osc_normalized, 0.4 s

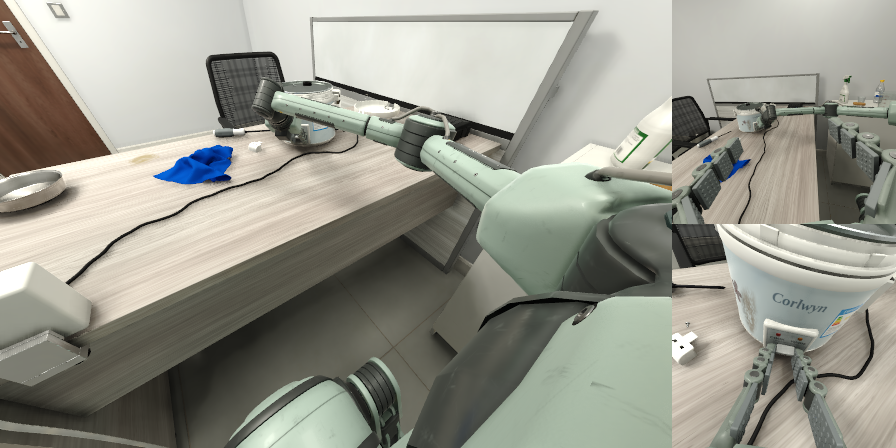R 804 -359 49, 57 -51 -64, -67 -74 0, 25. L 516 124 316, 22 -97 -7, -96 -23 16, 116. Camera 137 -48 330, 61 -42 -67, -57 -82 0

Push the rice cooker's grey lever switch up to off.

[0.000, 0.000, 0.000, 0.000, 0.000, 0.000, 0.31, 0.000, 0.000, 0.000, 0.000, 0.000, 0.000, -1.00]
